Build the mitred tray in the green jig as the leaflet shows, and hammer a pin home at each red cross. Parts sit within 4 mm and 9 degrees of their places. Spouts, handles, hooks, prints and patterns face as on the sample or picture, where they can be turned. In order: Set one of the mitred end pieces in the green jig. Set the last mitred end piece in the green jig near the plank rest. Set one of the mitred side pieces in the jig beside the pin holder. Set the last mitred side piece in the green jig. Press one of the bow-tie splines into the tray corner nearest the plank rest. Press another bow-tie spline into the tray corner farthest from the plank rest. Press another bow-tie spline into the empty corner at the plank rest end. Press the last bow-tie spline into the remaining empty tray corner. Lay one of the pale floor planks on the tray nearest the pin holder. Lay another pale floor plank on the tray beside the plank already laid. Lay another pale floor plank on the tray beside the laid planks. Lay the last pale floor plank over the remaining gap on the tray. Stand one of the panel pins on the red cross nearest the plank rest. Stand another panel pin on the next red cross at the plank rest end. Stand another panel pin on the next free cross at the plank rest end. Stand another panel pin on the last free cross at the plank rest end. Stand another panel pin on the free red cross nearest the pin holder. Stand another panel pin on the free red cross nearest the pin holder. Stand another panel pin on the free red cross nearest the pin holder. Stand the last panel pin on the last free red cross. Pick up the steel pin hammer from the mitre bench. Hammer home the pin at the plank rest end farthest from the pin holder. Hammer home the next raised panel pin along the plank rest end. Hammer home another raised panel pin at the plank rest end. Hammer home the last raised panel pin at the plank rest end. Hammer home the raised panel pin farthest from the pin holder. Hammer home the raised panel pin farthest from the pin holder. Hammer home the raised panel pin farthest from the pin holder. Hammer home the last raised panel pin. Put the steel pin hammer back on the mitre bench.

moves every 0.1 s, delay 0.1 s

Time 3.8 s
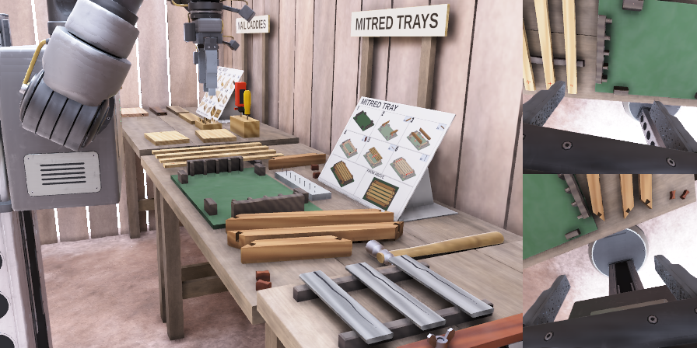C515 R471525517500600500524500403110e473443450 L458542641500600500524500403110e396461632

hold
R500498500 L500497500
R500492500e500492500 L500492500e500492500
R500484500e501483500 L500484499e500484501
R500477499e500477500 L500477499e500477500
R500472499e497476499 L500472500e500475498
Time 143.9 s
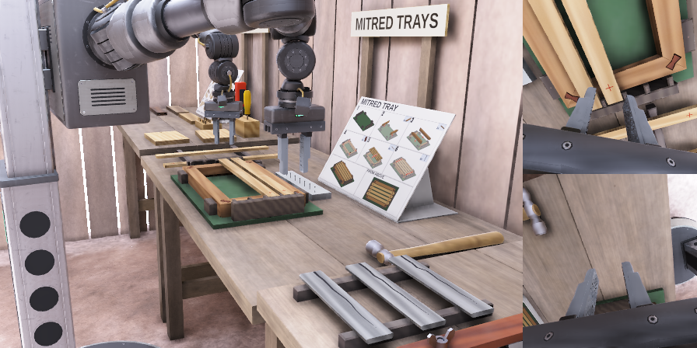C515 R516566495500600500406500466032e505484438 L468580641500600500403500524037e434483683

L477494555501523500500
L477494554500523501500
L477494554500523501500e455494522
L476494554500523500503e457494517
L476494555501524500500
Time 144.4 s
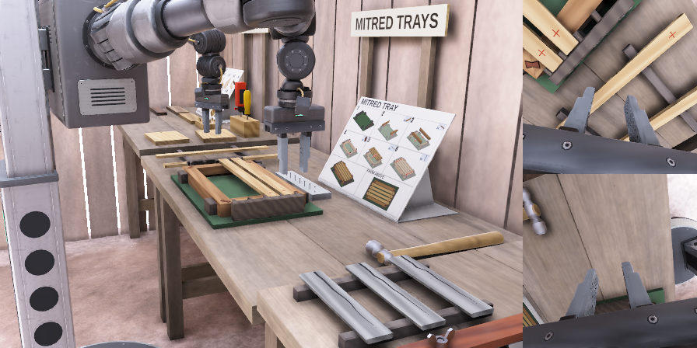C515 R516566495500600500406500466032e505484438 L456577669500600500420500560040e410480698

L477494554501523500500
L477494553500523500500
L478495551500522500500
L482495541501518500500
L488497528501512500500
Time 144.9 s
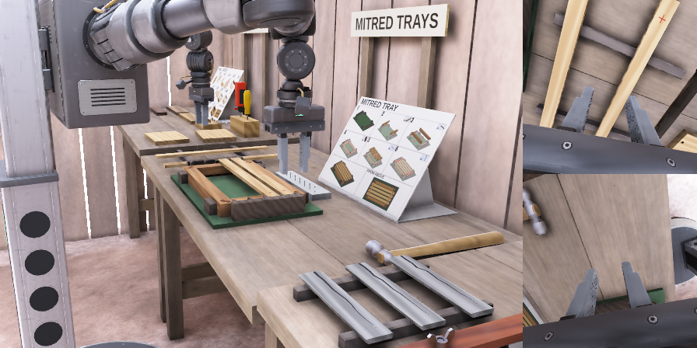C515 R516566495500600500406500466032e505484438 L444574697500600500450500587043e389480704

L494498515501507500500
L498499507500504500500
hold
hold
L499500500
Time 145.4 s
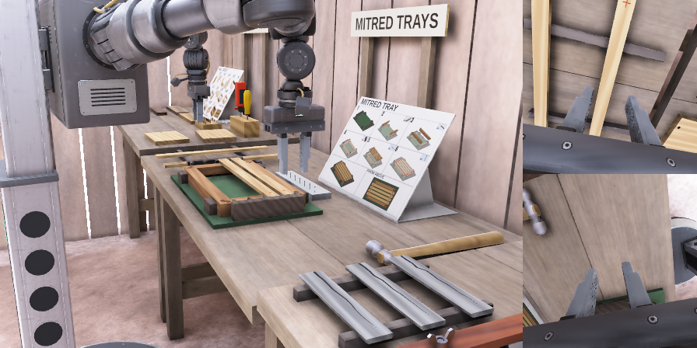C515 R516566495500600500406500466032e505484438 L440573705500600500462500592043e384480705

hold
L501501500
L504508501
L509517503e511513501
L514528506e517521501
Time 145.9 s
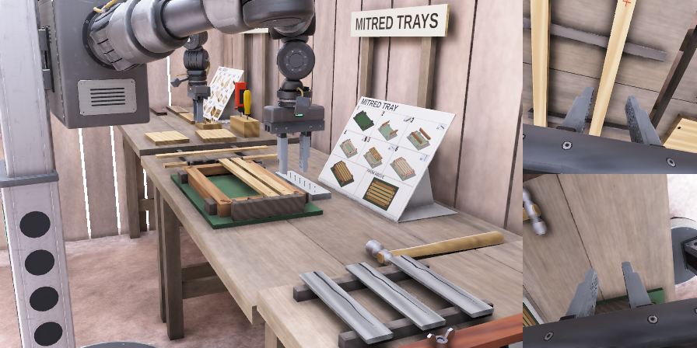C515 R516565495500600500406500466032e505484438 L441575705500600500462500592043e385480705

L519536508e525525499
L521540509
L521540509
L517536507
L512530505501500500500
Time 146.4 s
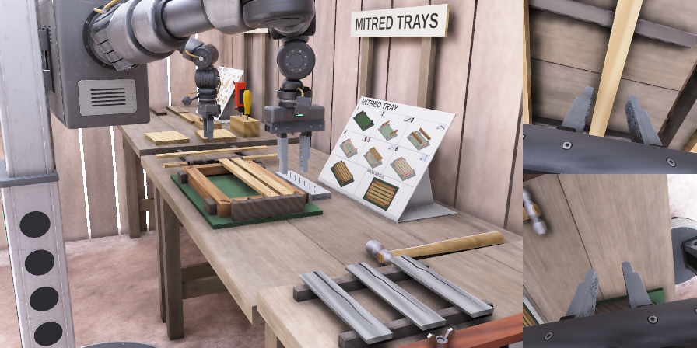C515 R516566495500600500406500466032e505484438 L450592709500600500462500592043e397492705

L507523502
L502517501e503517500
L500510500
hold
hold
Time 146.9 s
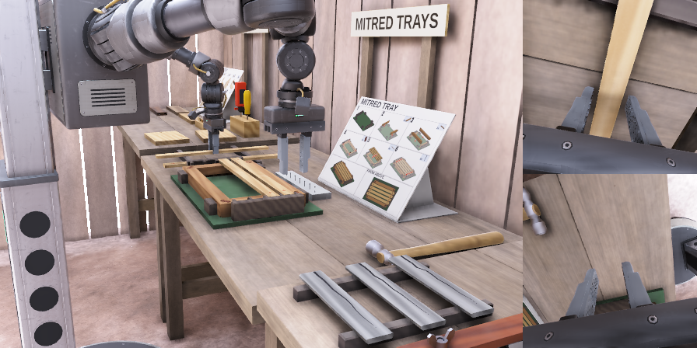C515 R516566495500600500406500466032e505484438 L453604710499600501462499592043e402501703

L500499500500500500475
hold
hold
hold
hold
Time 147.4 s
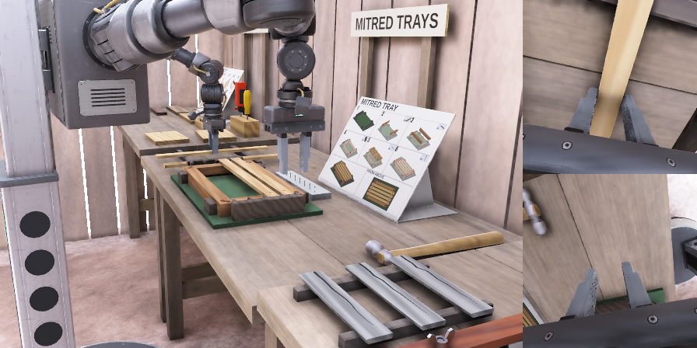C515 R516566495500600500406500466032e505484438 L453604710499600501462499592030e402501703

hold
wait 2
L500487500
L501475497500499500500
L504466486500494500500
L505467472500489500500
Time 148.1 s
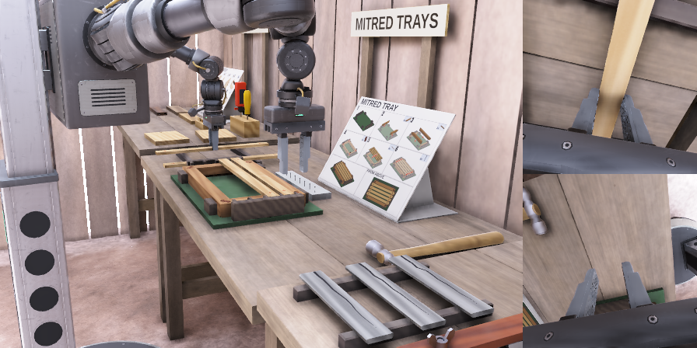C515 R516565496500600500406500466032e505484438 L453599710500600501461499592029e401498704

L508477460500485500500
L509491453499482500500
L510499450499481501500
L510500450500481500500e523501491
L510500450500480500500
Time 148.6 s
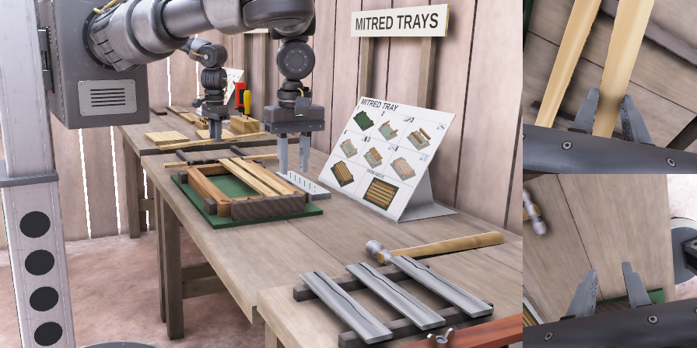C515 R516566495500600500406500466032e505484438 L458589690500600501438499579029e404495703

L510500451500480500500
L510500450499480500500
L510499450499481500500
L510499450499481500500e534496479
L510499450500480500500e536491477
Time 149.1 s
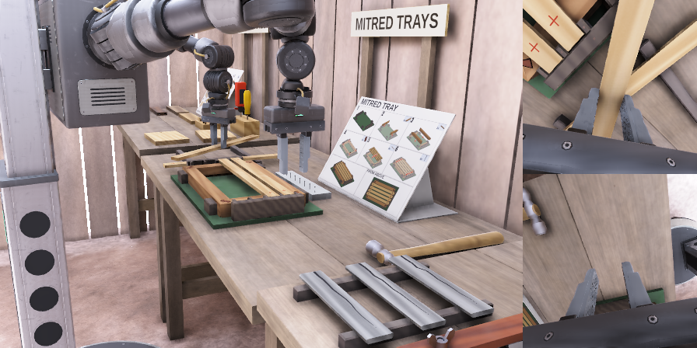C515 R516566495500600500406500466032e505484438 L463589665500600501415500553029e418497697

L510499451500480500500e535495475
L510500450500480500500e534501474
L509500451500481500500e534503470
L510499451500481500500e534495467
L510499451500480500500e533494465
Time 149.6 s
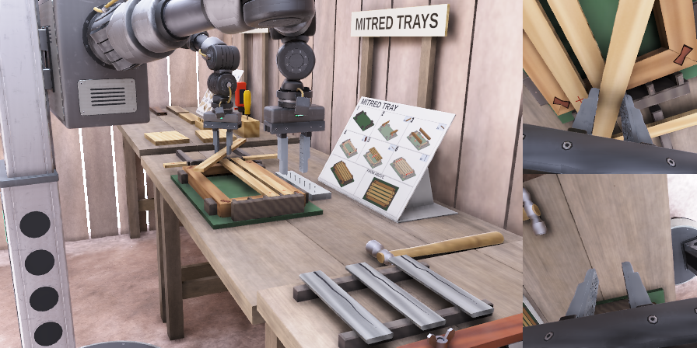C515 R516566495500600500406500466032e505484438 L468589639500600501402500520029e436495683

L510499450500480500500e532498462
L509499450500480500500e529502462
L510500450500481500500
L510500451499481500500e524499460
L509499453499482500500e521494459
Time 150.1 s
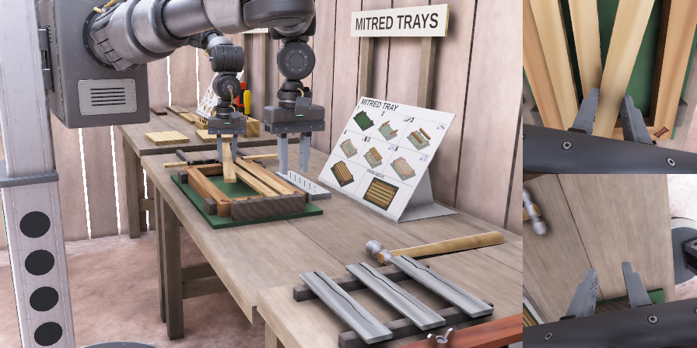C515 R516566495500600500406500466032e505484438 L474589614499600501401500485029e453495663

L507499462500485499500e516495466
L505499473500489499500
L503499485500493500500
L501500494
L500500498
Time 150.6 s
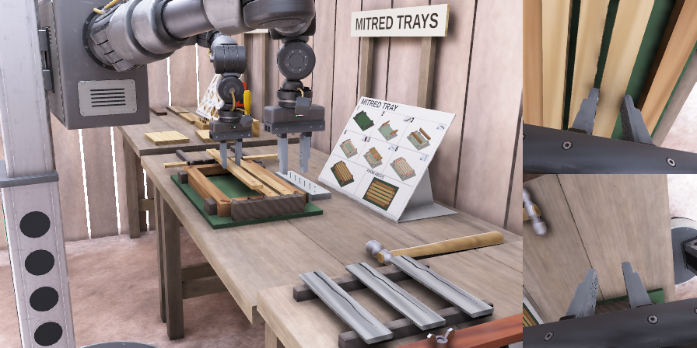C515 R516566495500600500406500466032e505484438 L477589596500600501407500462029e460494648

L500500499
hold
hold
L500508501
L499516501501500500500
